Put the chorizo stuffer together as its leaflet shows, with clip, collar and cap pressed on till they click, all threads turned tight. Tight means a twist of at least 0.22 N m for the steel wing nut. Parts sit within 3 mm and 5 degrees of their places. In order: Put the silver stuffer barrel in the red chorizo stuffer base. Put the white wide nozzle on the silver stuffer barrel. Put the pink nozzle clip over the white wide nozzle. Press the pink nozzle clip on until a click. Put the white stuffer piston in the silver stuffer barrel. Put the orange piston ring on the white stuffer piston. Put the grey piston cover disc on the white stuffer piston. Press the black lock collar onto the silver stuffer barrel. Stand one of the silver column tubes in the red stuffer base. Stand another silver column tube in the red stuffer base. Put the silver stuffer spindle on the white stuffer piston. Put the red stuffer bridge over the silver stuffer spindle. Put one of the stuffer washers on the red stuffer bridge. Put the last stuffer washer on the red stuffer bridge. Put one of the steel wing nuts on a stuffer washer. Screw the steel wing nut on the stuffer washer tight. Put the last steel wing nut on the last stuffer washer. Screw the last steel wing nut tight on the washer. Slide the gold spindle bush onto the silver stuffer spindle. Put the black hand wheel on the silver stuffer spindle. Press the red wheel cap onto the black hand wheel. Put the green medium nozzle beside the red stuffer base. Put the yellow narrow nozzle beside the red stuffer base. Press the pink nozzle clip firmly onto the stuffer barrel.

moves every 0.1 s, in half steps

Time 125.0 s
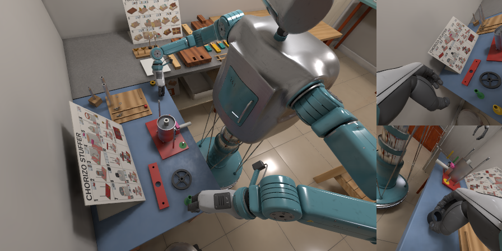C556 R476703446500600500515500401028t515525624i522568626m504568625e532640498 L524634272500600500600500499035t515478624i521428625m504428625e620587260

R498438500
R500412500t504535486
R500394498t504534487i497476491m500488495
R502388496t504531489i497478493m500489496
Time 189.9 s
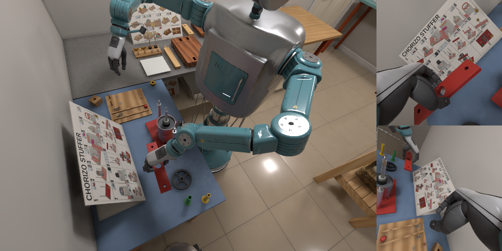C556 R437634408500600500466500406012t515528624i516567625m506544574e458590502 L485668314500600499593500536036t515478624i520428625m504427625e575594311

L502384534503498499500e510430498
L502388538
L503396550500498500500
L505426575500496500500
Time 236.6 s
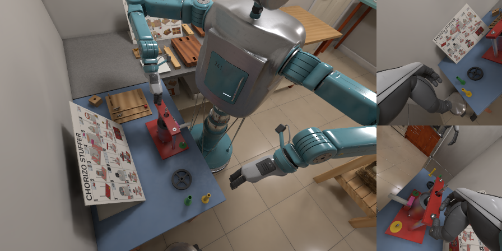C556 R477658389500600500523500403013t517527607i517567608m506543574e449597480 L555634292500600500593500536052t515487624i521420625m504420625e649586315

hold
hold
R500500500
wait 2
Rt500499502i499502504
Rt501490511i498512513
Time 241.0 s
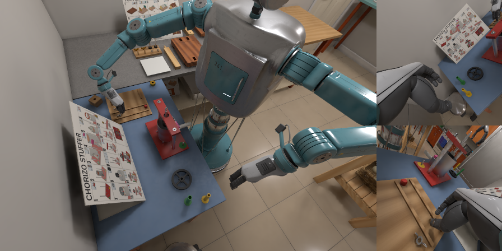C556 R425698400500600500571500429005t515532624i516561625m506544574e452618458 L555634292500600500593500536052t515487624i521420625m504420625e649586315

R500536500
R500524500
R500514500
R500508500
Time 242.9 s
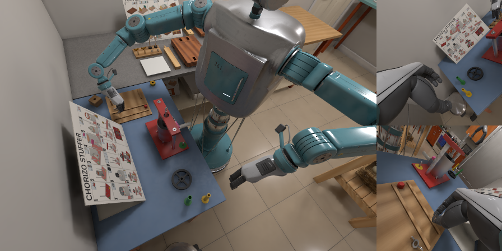C556 R427691399500600500569500428000t515540624i518553625m506544572e450614462 L555634292500600500593500535052t515487624i521420625m504420625e649586315

R539392478499510497500t502514495m500500497e488442554
R540392477499510497500m500500497e493446543
R541390475498510499500m500500497e494450532
R542392476499510497500e497456525
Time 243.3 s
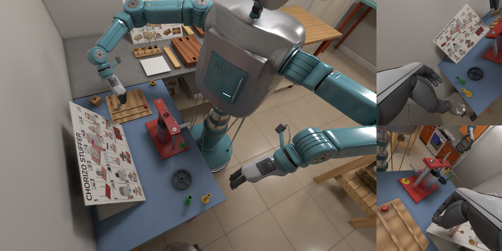C556 R434671394500600499564499423000t515540624i516553625m506544568e448602472 L555634292500600500593500535052t515487624i521420625m504420625e649586315

R541392475499510497500m500500497e498458519
R550400468497512496500e499462513
R565420460497516496500m500500497e499468506
R581444450497520496500e499474493
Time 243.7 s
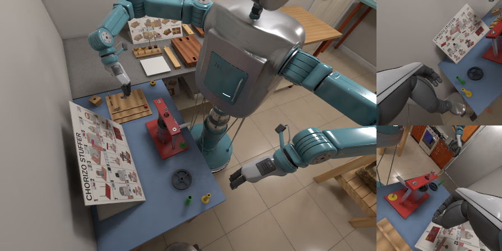C556 R444649388501600498557498418000t515540624i516553625m506544565e448594475 L555634292500600500593500536052t515487624i521420625m504420625e649586315

R592472444497522496500e498480481
R599490440497524496500m500501499
R601498439497526496500
R602500437495526496500
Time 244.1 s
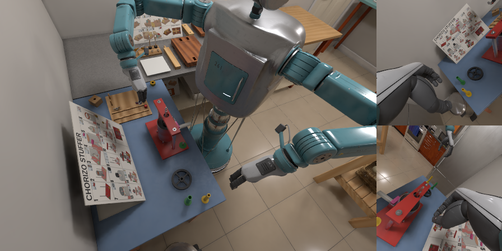C556 R464644377502600496543496410000t515540624i516553625m506545563e447590469 L555634292500600500593500536052t515487624i521420625m504420625e649586315

R602502437495526497500
R601508439495526497500
R600514441495526497500e508494413
R595518443495524497500
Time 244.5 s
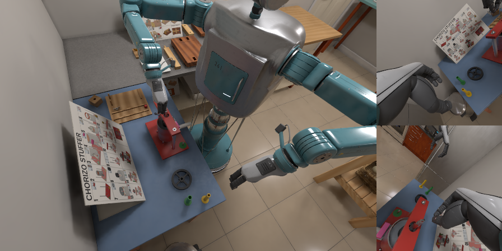C556 R488645362502600492524492403000t515540624i516553625m507545563e448588453 L555634292500600500593500536052t515487624i521420625m504420625e649586315

R585520447496522498500
R565518460496518498500
R541518475496512498500
R518516489498506499500
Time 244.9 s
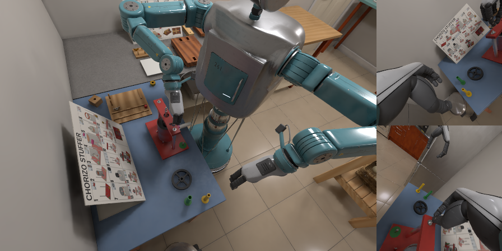C556 R502649353502599490512490401000t515540624i516553625m507545563e451593438 L555634292500600500593500536052t515487624i521420625m504420625e649586315

R504514495
R500510500
hold
hold
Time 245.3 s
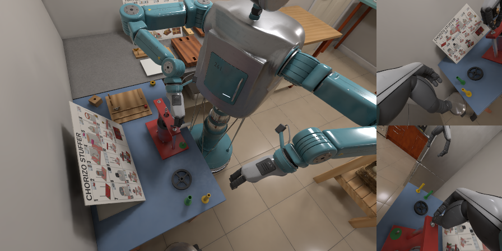C556 R503651353502599490511490401000t515540624i516553625m507545563e452595437 L555634292500600500593500535052t515487624i521420625m504420625e649586315

R500500500
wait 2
R500504500
R499508502
R499510502
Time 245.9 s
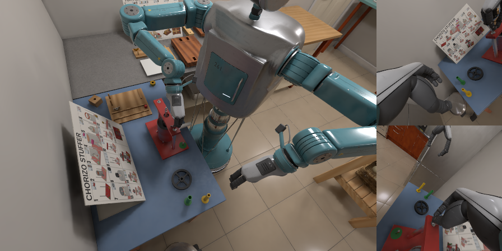C556 R502653353502599490511490401000t515540624i516553625m507545563e452595437 L555634292500600500593500536052t515487624i521420625m504420625e649587315

R499508502
R500506500
R500504500
R500504500
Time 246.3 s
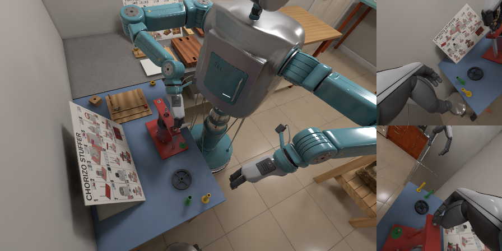C556 R502654353502599490511490401000t515540624i516553625m507545563e452596437 L555634292500600500593500536052t515487624i521420625m504420625e649587315

R500506500
R500508500
R500508500
R500506500
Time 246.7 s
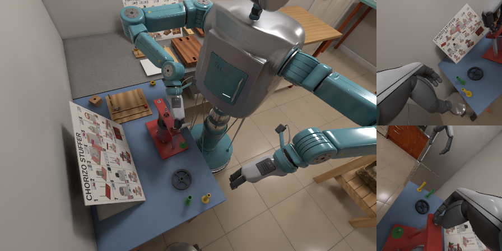C556 R503655353502599490511490401000t515540624i516553625m507545563e452597437 L555634292500600500593500536052t515487624i521420625m504420625e649587315

Rt504514495
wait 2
R499502497512500503500t502509497i501492497
R499500497522500506500t500501500i500499500
R496502498518500504500t500499500i500501500
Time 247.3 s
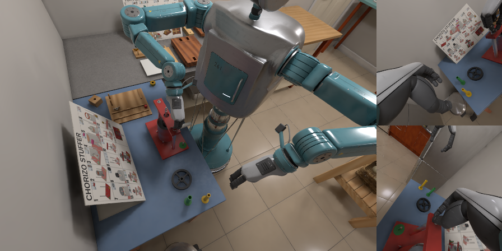C556 R503655353500600497511497401000t515540624i516554625m507545563e453594434 L555634292500600500593500536052t515487624i521420625m504420625e649586315

R492504503t500499500i500501500
R489504506t500498500i500502500
R489502506t500497500i500501499
R489502506t500492500i499506499m500499503
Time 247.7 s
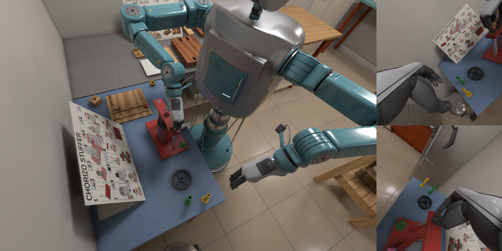C556 R501656353500600500511500401000t515538624i516558626m507545563e453594434 L555634292500600500593500536052t515487624i521420625m504420625e649587315

R486504507t500487500i498513498m500498504e497494512
R484504506t500483500i498520498m500499507
R480502504t500486500i498521498m500500506
Ri499515499m500500506
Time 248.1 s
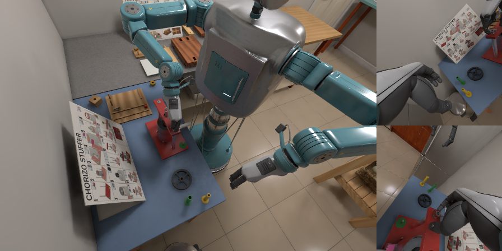C556 R499656355500600501511501401025t515521624i514577624m507543570e452593436 L555634292500600500593500535052t515487624i521420625m504420625e649586315

Ri500502501
Ri501495502
Ri501493502m500500501
hold
